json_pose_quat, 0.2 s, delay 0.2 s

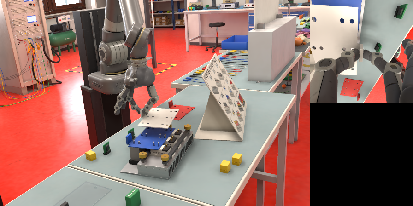R 485 -130 155, -3 -2 -100, -80 -60 4, 1, tips 0 -14 174, 30 95 176, 0 10 177, -30 94 176. Base. Camera 1519 -767 606, -78 53 -34, 58 81 -8
{"arm": {"position": [0.485, -0.130, 0.155], "rotation": [0.015, 0.896, -0.444, -0.011], "gripper": 0.001, "thumb": [0.000, -0.014, 0.174], "index": [0.030, 0.095, 0.176], "middle": [0.000, 0.010, 0.177], "ring": [-0.030, 0.094, 0.176]}, "base": [0.000, 0.000, 0.000]}

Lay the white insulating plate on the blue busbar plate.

{"arm": {"position": [0.520, -0.188, 0.140], "rotation": [0.015, 0.875, -0.483, -0.006], "gripper": 0.000, "thumb": [0.000, 0.016, 0.157], "index": [0.030, 0.094, 0.177], "middle": [0.000, -0.033, 0.147], "ring": [-0.030, 0.095, 0.176]}}
